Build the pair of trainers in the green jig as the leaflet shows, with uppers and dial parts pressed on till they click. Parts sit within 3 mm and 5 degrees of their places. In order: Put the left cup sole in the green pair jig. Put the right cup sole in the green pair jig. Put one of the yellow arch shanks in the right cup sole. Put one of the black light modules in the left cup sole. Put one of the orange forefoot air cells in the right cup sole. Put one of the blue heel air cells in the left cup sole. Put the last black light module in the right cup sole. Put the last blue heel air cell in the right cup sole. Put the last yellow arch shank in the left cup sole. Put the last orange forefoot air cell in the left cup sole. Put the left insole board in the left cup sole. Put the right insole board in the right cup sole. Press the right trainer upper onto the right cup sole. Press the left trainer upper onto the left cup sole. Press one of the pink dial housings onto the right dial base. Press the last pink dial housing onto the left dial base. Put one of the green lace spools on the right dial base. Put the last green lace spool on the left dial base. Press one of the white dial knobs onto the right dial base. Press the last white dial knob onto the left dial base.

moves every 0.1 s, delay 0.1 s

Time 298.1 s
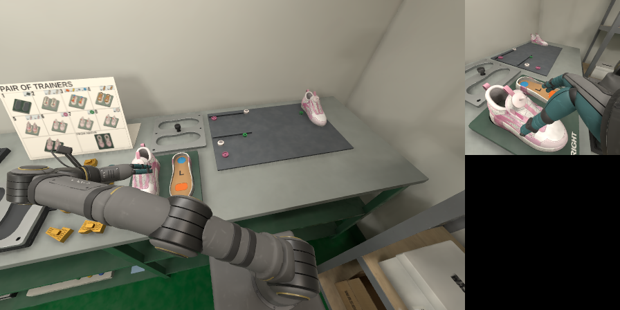C548 R426611328488580558598501520081t513491604i518587605m503588605e482579275 E488548

B500492500
B500478500
B500462500
B500451500
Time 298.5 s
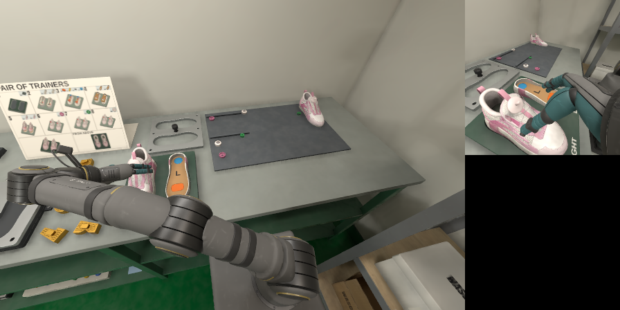C548 R427611328488580559598500519081t513491604i518587605m503588605e482579275 E488548

B500445499
B500445499
B500451500
B500462500
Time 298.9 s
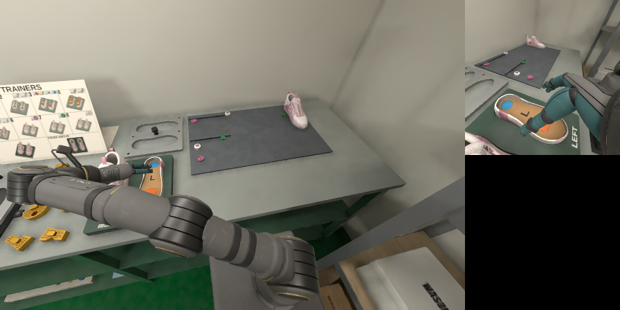C548 R426611328488580558598501520081t513491604i518587605m503588605e479579275 E488548

B500477500
hold
hold
hold
